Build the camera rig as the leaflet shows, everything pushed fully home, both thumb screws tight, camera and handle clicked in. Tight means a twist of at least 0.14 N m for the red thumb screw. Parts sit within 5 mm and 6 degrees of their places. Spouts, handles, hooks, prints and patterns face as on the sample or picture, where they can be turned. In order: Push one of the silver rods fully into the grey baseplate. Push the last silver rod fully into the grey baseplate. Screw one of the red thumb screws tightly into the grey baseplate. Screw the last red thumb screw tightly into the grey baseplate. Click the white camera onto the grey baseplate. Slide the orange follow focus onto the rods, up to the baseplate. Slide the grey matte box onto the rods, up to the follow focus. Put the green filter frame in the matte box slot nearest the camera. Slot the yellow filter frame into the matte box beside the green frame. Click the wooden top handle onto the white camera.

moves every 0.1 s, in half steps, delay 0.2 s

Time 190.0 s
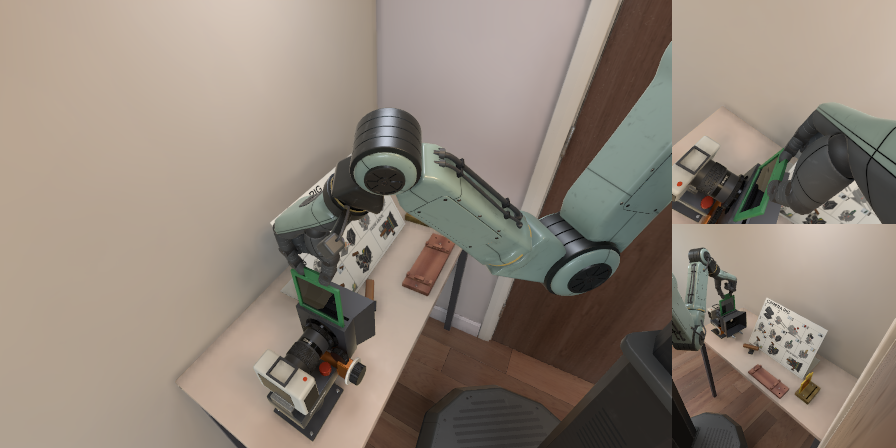C539 R481597341500600500417499556015t520533648i520580650m508554576r486552568e577592337

R500510500
hold
R502512499
R503528501
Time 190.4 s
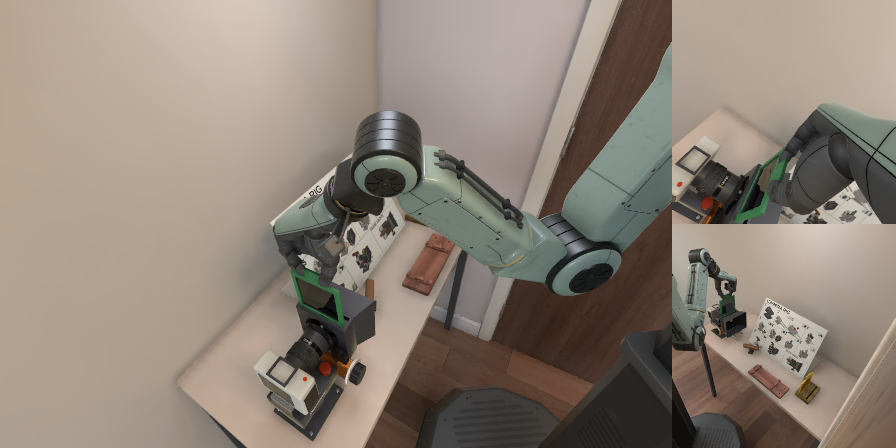C539 R481597341499600500417499556015t520533648i520580650m508554576r486552568e577592337

R501546502
R501562502
R503574501
R503578501
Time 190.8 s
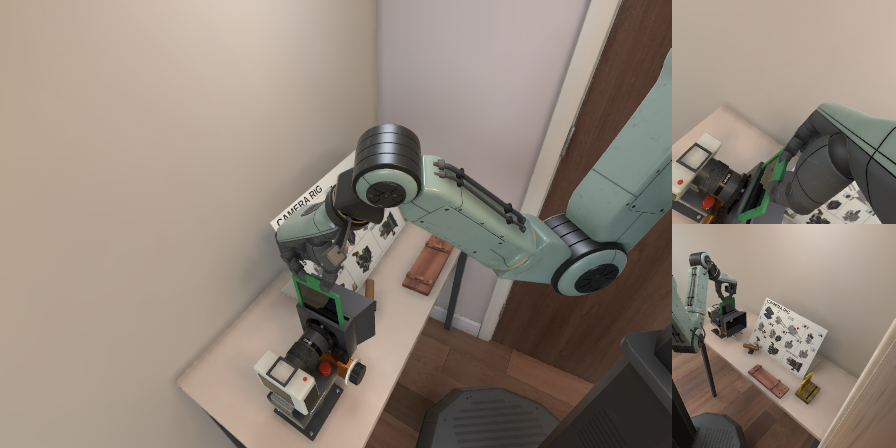C539 R481602341499600500417499556015t520533648i520579650m508554576r486552568e579592337

R503574501
R503562501
R502548499
R502540499
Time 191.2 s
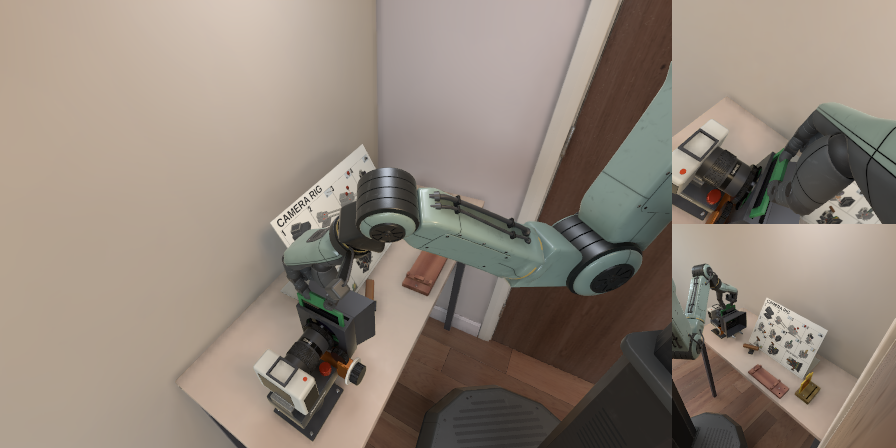C539 R481615341499600500417499556015t520533648i520579650m508554576r486552568e586594338

R503536501
R503534501
R500532500
hold
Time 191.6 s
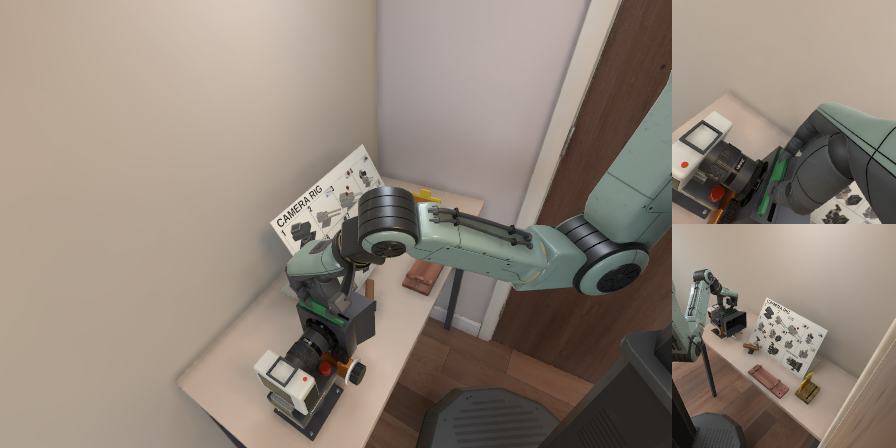C539 R481620341499600500417499556015t520533648i520579650m508554576r486552568e588595338

hold
hold
R500508500t501507499i501493499
R500500500500500500500t500501500i500500501
R500498500t500499500i500501500
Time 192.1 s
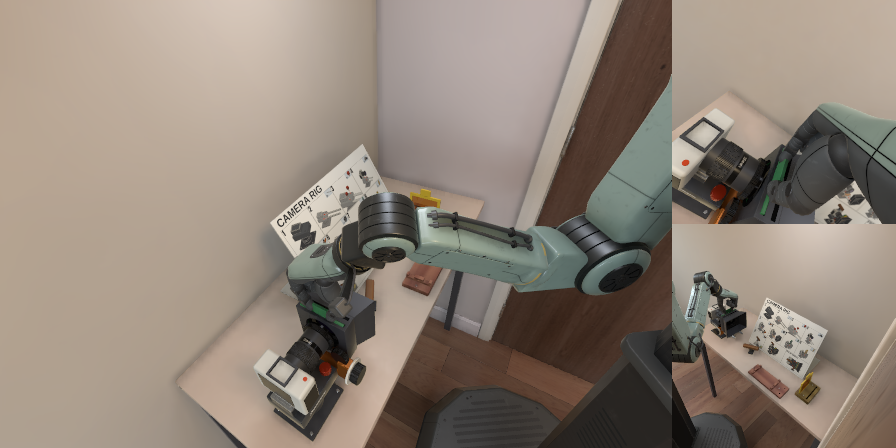C539 R481622341499600500417499556015t519532648i520579650m508554576r486552568e589595338

R500496500t500501500i500499500
R500478500t500501500i500499499
R500462500t500501500
R501462504t500497499i500503499
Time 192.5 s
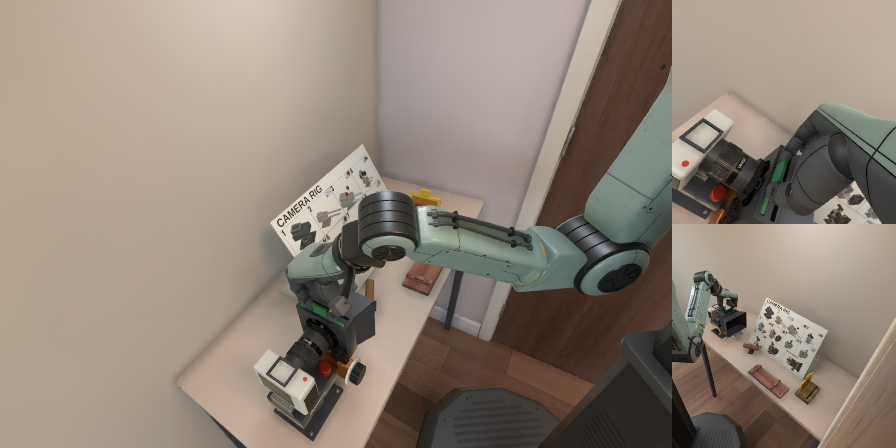C539 R481621341499600500417499556018t519531648i520581650m508554576r486552568e589595338

R508476512t500495500i499506500m500499503r500499502
R519488529m500499507r500498506
R530496549m500500507r500499506
R542500570t500498500i500502500m500500507r500499507
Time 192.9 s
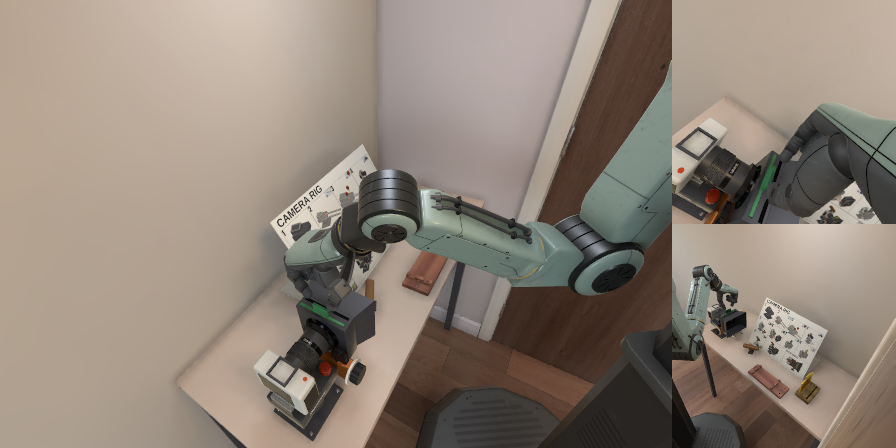C539 R482614342499600500417499556021t519529648i520583649m508554576r486552568e587594338

R551502584m500500503r501499506
R555506591m500500503r501498505
R555508591m500500503
R557508590
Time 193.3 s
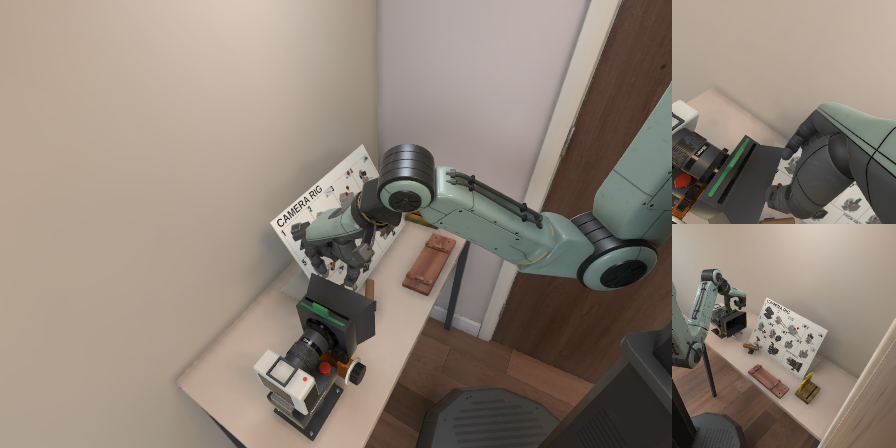C539 R489614355499600500417499556025t519526648i520587650m508553585r486550576e595596341

R557508590m500500502
R555510591m500500502
R555510591
R557510590501500497500
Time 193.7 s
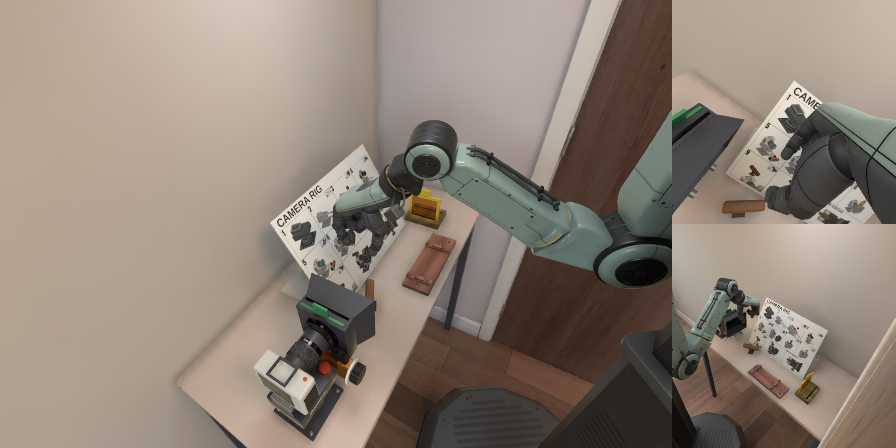C539 R503615378499600500417499556026t519525648i520588650m508553588r487548580e605596341

R557510590
R555512589
R555512591
R557512590
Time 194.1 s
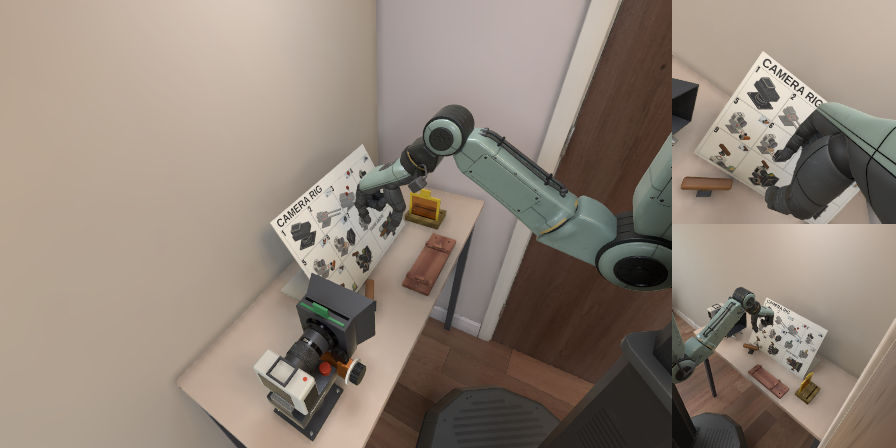C539 R516618398499600499417500556026t519525648i520588650m508553589r487548580e607596340

R557512590
R556512588
R556512588
R557514590
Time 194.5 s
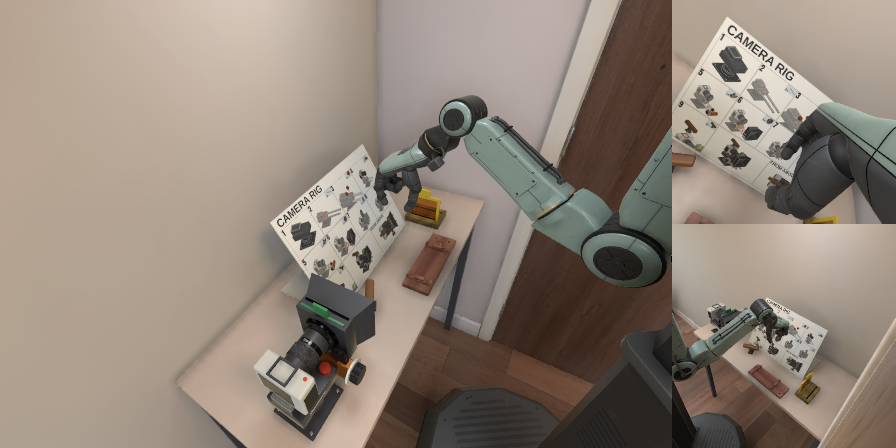C539 R527620416499600499417500556026t519525648i520588650m508553589r487548580e605596343

R557516590
R556516588
R556516588
R555518585
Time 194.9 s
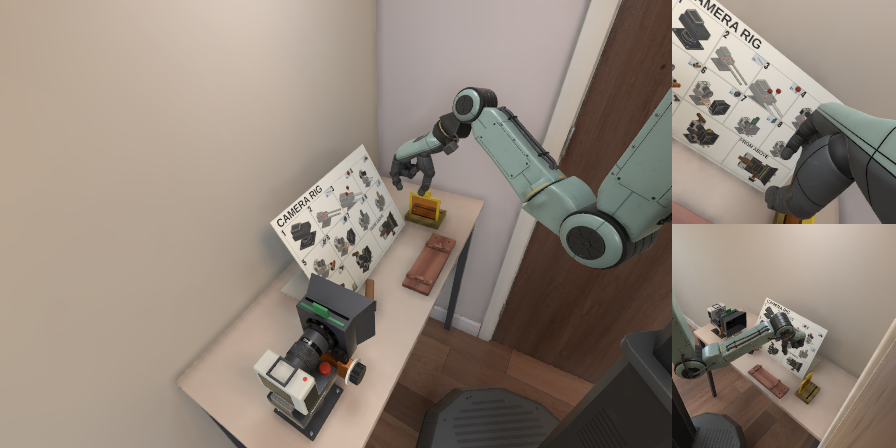C539 R541623439499600500417500556026t519525648i520588650m508553589r487548580e602595352

R552522577
R542524559
R529524541
R514526521
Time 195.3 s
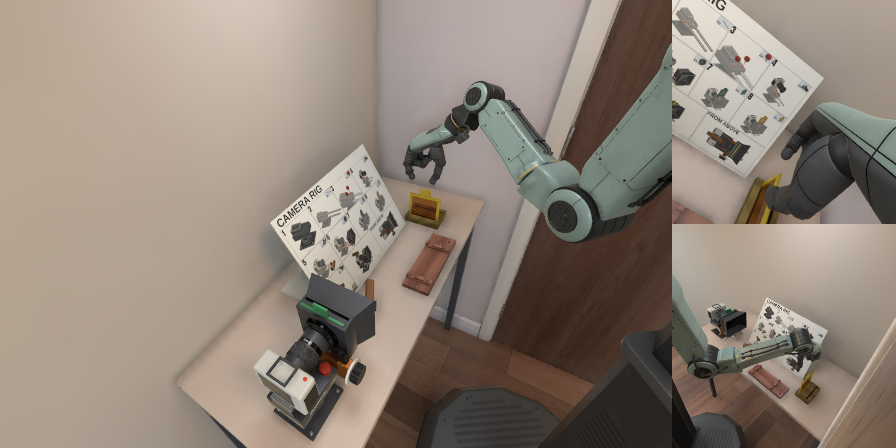C539 R554628457499600499417500556026t519525648i520588650m508553589r487548580e601593364

R502526506
R499516498
R499504498
R500500500500498500500
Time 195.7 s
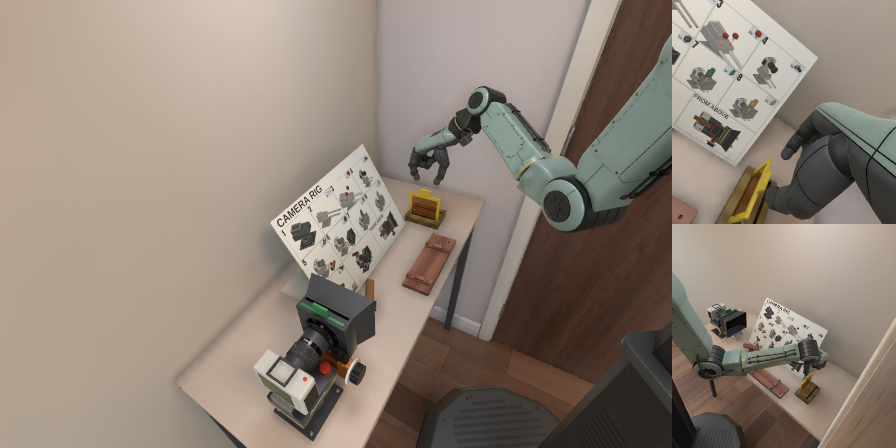C539 R558633463500600500417500556026t519525648i520588650m508553589r487548580e601592368

hold
hold
R500514500
R499530498
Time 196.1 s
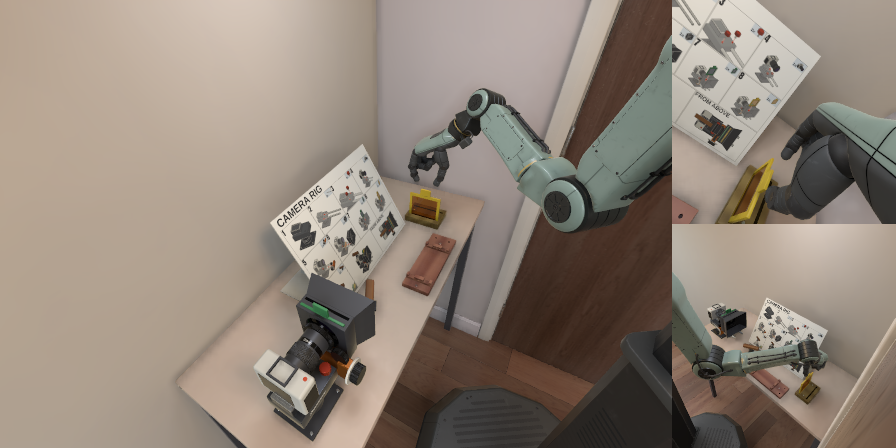C539 R558634463500600500416500555026t519525648i520588650m508553589r487548580e601592368

R499536498
R500534500
R501528502
R502520499
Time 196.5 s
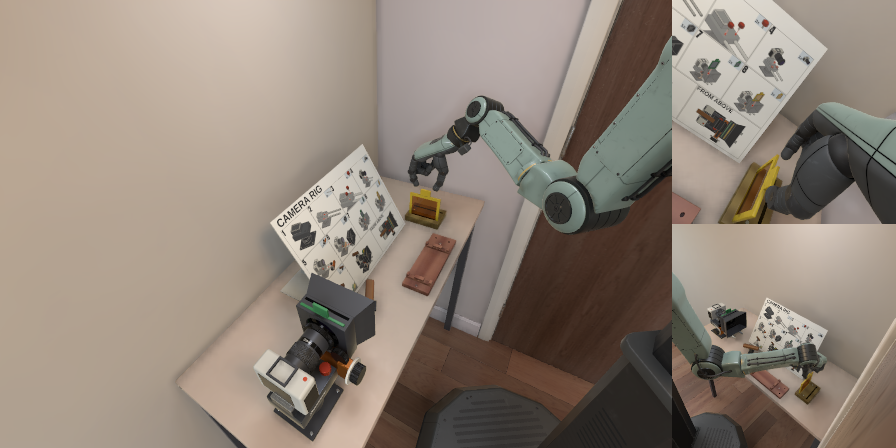C539 R557640463500600500416500555026t519525648i520588650m508553589r487548580e602593367

R500510500
hold
R500500500
Rt500501500i500499500
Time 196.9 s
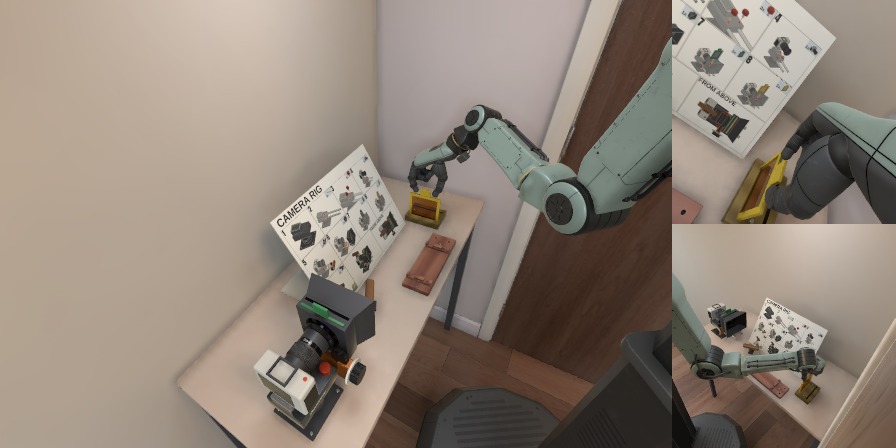C539 R558644463500600500416500555026t519525648i520588650m508553589r487548580e602593367

Rt500504500i500496500
Rt500508500i500492500
Rt500510500i501490500
Rt501500500i500499500
Rt501504499i501495499m500500499r500500499
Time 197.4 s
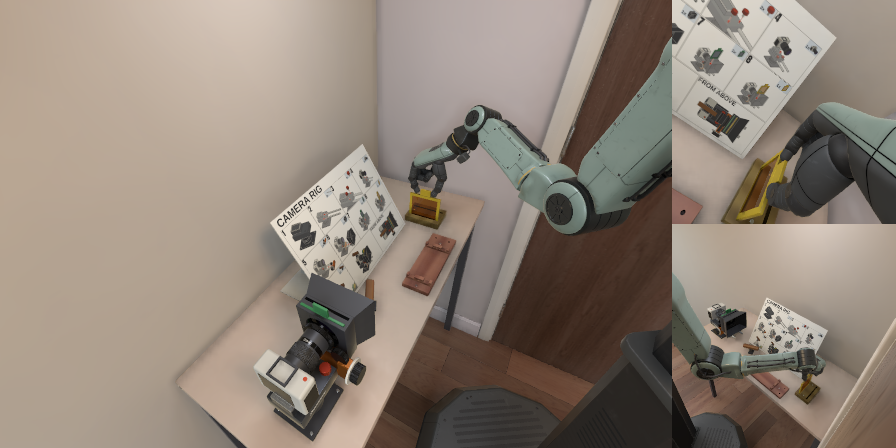C539 R558644463500600500416500555018t519531648i520582650m508553589r487548580e602593366

Rt501510497i501490497m500500496r500500496
Rt501514497i502487497
Rm500500496r500500496
Rt501514497i502487497m500500496r500500497
Ri502486497m500500496r500500497
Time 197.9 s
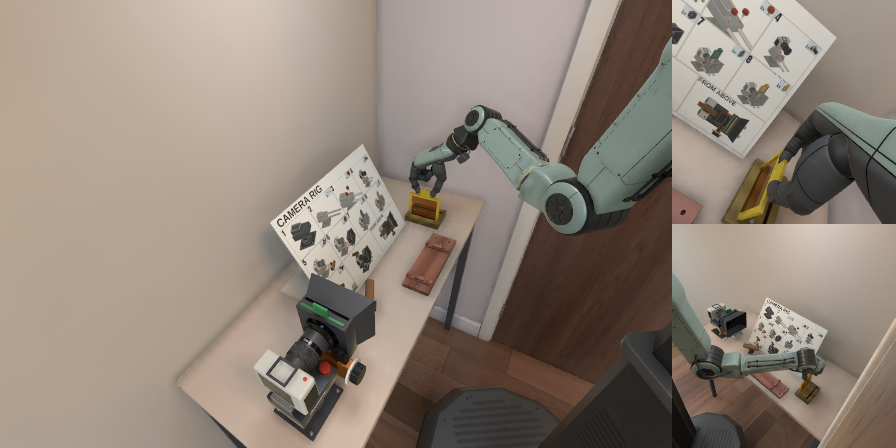C539 R558644463500600500416500555015t520532648i520580649m508553586r487548576e602593366

Rm500500496r500500497
Rm500500496r500501497
R500496500
R500478500m500500497r500501497
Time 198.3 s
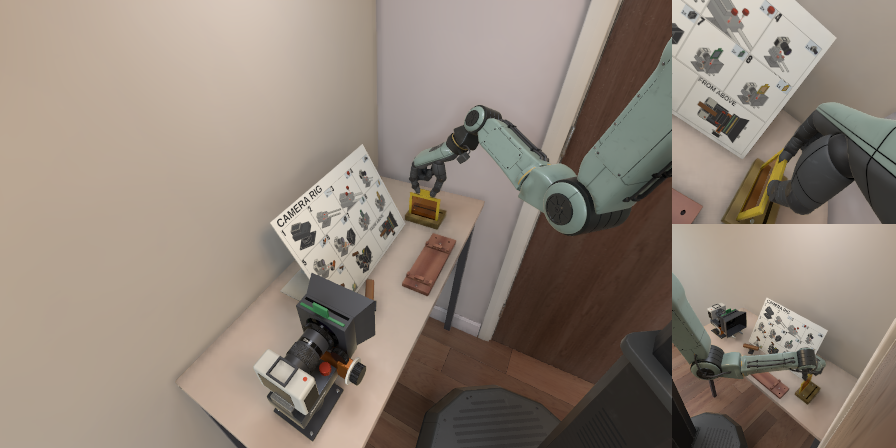C539 R558644463500600500416500555015t520533648i521580650m508553581r487548572e602593366

R499458498
R495442491m500501498r500501498
R488434479
R477432457m500501499r499502499
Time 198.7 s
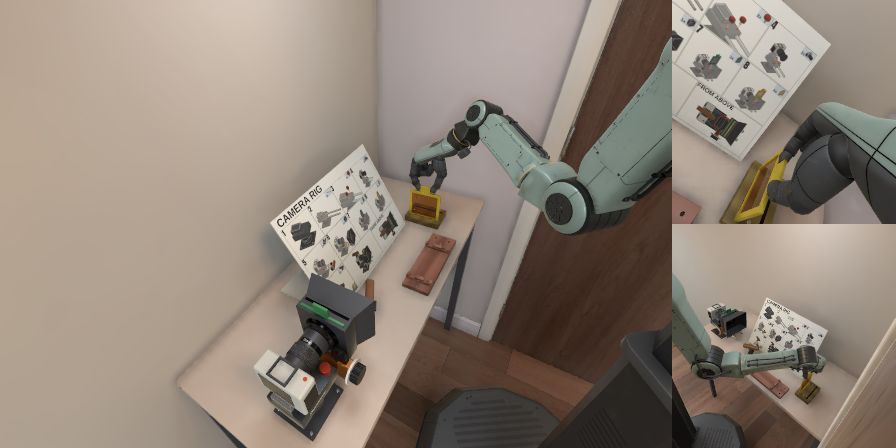C539 R558640463500600500417500555015t520533648i521580650m508553577r487550569e602593367

R465434436
R456442424
R453448419
R452454417
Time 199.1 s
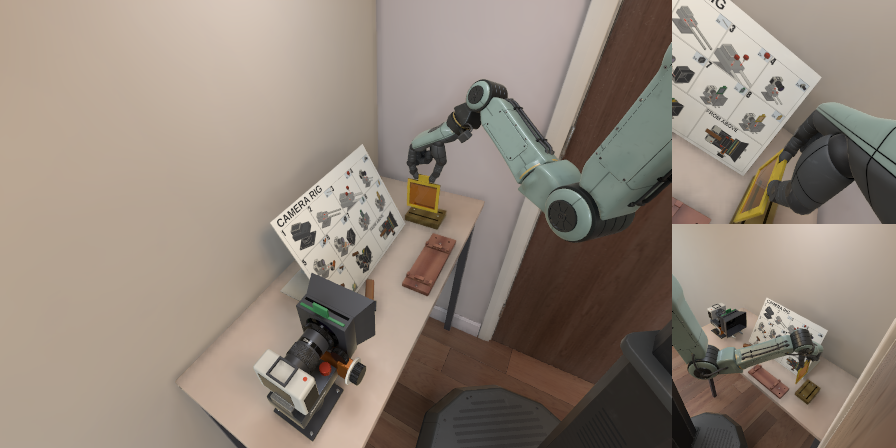C539 R553625454500600500417500555015t520533648i521580650m508554576r486551568e601594362

R451458415
R449460414
R449462414
R449466414
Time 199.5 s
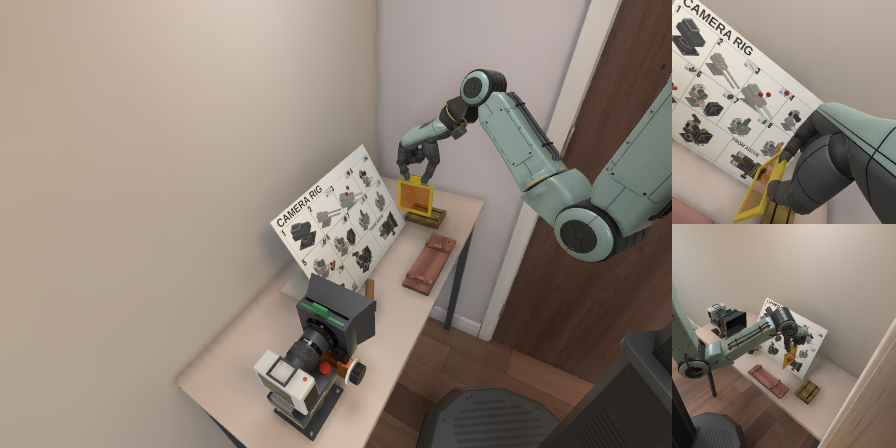C539 R543615438500600501417500555015t520533648i521580650m508554576r486552567e601595352

R446466413
R446468413
R447468415
R446470413
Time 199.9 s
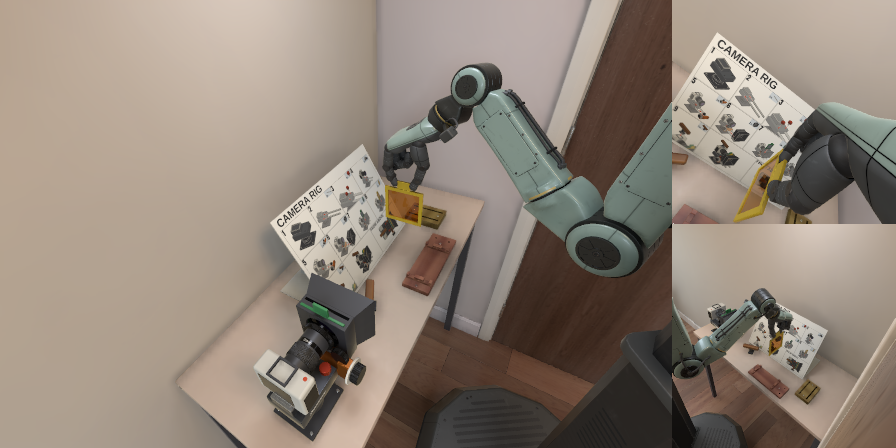C539 R530606416500600501417500555015t520533648i521580650m508554576r486552567e602596346

R444472414
R444472414
R444472414
R442474414
